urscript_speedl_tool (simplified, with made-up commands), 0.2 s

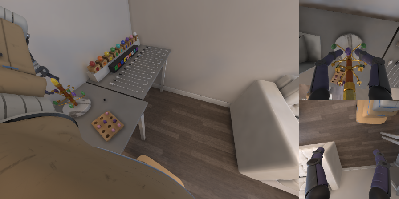R 488 282 -7, 0 100 0, -85 0 53, 126, tips 0 -74 146, 0 74 147. L -568 420 429, 0 100 0, 21 0 98, 30, tips 0 23 145, 0 -24 146. Base. Head 32 50. Camera 585, 0 77 64, 100 0 0

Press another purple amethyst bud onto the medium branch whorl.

right: speedl(in_tool([0.000, 0.000, 0.000, 0.00, 0.00, 0.00]), a=5)
right: rq_move(0)
right: set_thumb([0.000, 0.000, 0.000])
right: set_index([0.000, 0.000, 0.000])
left: speedl(in_tool([0.001, 0.001, 0.002, 0.00, 0.00, 0.00]), a=5)
left: rq_move(196)
left: set_thumb([0.000, -0.004, 0.005])
left: set_index([0.000, 0.005, -0.001])
set_base([0.000, 0.000, 0.00])
set_head([0.00, 0.00])
